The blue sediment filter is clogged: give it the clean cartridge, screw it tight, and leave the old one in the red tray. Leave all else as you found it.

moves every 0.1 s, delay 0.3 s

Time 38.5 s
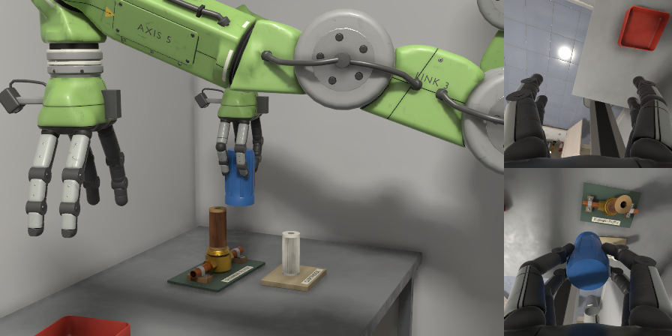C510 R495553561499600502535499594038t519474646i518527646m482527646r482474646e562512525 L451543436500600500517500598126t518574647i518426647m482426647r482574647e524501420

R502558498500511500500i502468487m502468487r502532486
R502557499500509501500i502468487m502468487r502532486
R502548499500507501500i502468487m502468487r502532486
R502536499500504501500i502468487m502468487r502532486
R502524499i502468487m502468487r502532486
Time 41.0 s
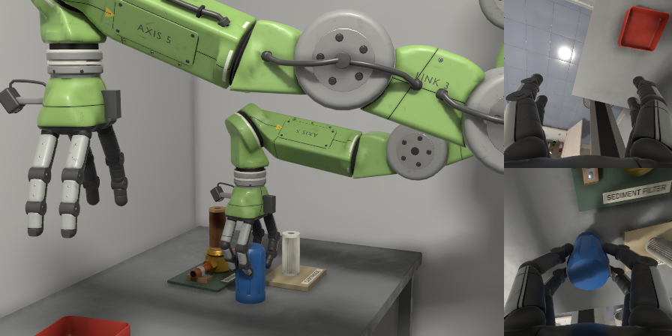C510 R498597553500600501559499581043t519471646i518530646m482529646r482471646e569538520 L451543436500600500518500598126t518574647i518426647m482426647r482574647e524501420

Rt500493500i500506500m500507500r500493500
Rt500496500i500504500m500504500r500495500
hold
R501494499
R501484499
R501470500501500501500
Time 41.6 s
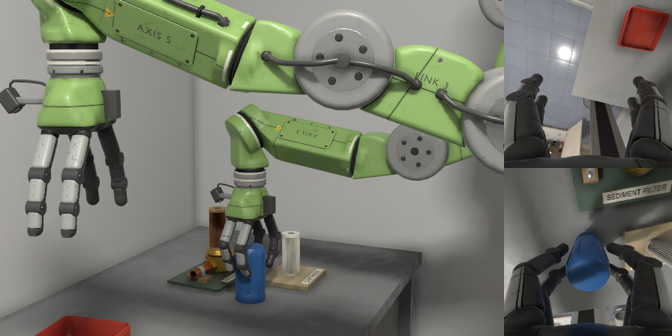C510 R499597553500600501559499581055t519465646i518535646m482535646r482465646e569538520 L451543436500600500518500598126t518574647i518426647m482426647r482574647e524501420

R501456500502500502500
R500451503503500504500
R499455511505500508500
R496468523508500511500
R492482537510500513500
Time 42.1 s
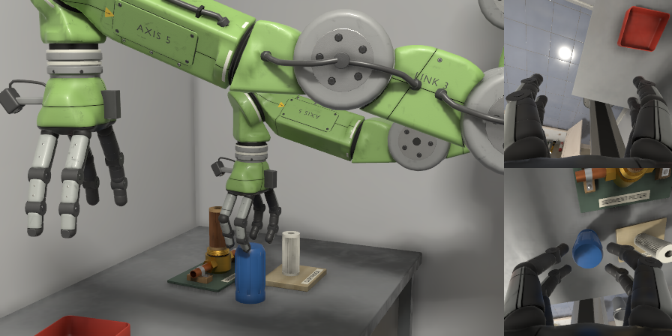C510 R498582554497600503559499581054t519465646i518535646m482535646r482465646e569534520 L451543436500600500518500598126t518574647i518426647m482426647r482574647e524501420

R489493546511499514500
R488501548510499514500
R490504541508500512500
R494503529506500508500
R497501516504500504500
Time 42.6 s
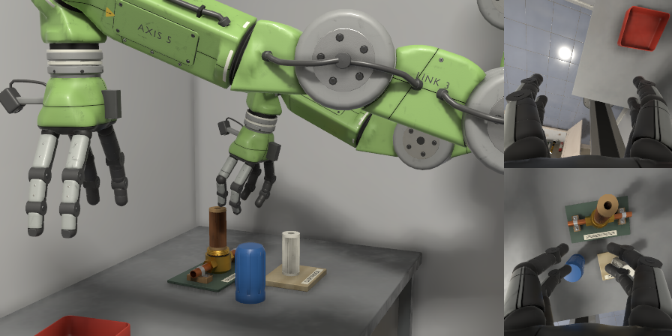C510 R493570572475595518558499581054t519465646i518535646m482535646r482465646e572534522 L451543436500600500518500598126t518574647i518426647m482426647r482574647e524501420

R499499506502500502500
hold
hold
hold
R501500499
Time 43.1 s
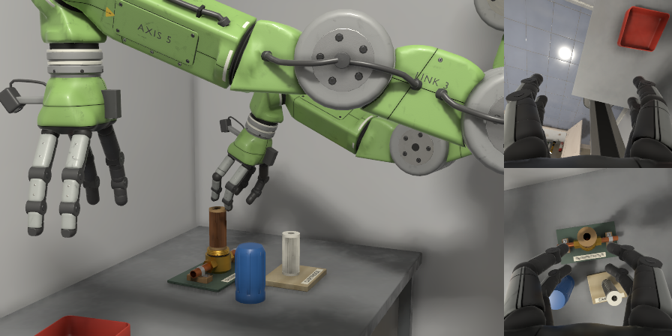C510 R490571583466591525558499581054t519465646i518535646m482535646r482465646e572537525 L451543436500600500518500598126t518574647i518426647m482426647r482574647e524501420

R501501499t499502500i500498500m500497500r500502500
R499506501i500496500m500496500r500504500
R496513503t500509499i500486498m500486498r500514498
R493520505t500501500i500498500m500498500r500502500
R491524506500500501500t500508499i500490498m500490498r500510498
R492520505t500497501i500505501m500506501r500495501
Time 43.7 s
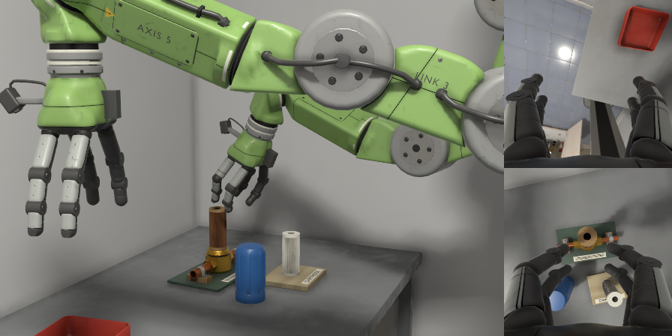C510 R489574584466591525558499581050t518467646i518533646m482532646r482467646e572538525 L451543436500600500518500598126t518574647i518426647m482426647r482574647e524501420

R495513503m500505501
R499506501
hold
hold
hold
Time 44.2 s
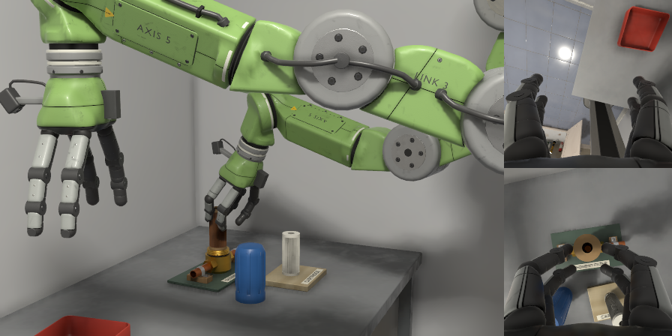C510 R485584587466591525558500581043t518470646i518529646m482529646r482471646e569539527 L451543436500600500518500598126t518574647i518426647m482426647r482574647e524501420

Rt500503500i500498500m500497500r500502500
Rt500509500i500492500m500491500r500508500
Rt500512500i500488500m500488500r500511500
Rt500511500i500489500m500489500r500511500
Rt500504499i500495499m500495499r500504499
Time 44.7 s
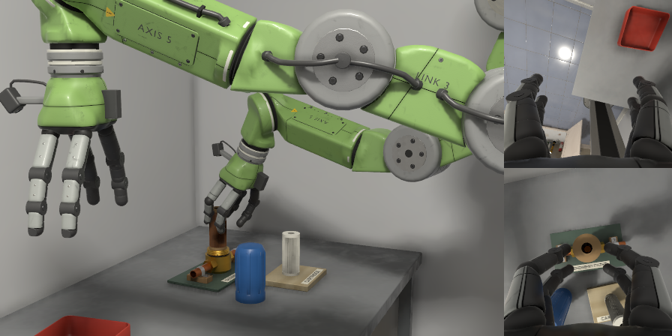C510 R486584587465590525558500581047t518468647i518531646m482531647r482469646e570540527 L451543436500600500518500598126t518574647i518426647m482426647r482574647e524501420

R501499499t500511495i500483494m500485494r500514495
Rt500520491i500471487m500476488r500524489
Rt500523490i500468485m500474487r500526488
R501498499t500525489i500465484m500481490r500520490
R501491499m500485493r500515493
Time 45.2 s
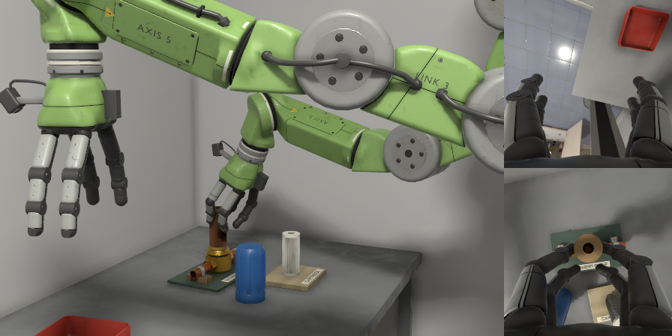C510 R485584587465590525558500581031t518477647i518524647m482517645r482482645e570540527 L451543436500600500518500598126t518574647i518426647m482426647r482574647e524501420

R501484498t500525490i500466485m500486494r500514494
R499481494t500524491i500467486
R495482487499499500500
R488488474499497499500t500522491i500469487m500489494r500512494
R482493461500495499500t500520492i500471488m500491495r500510495
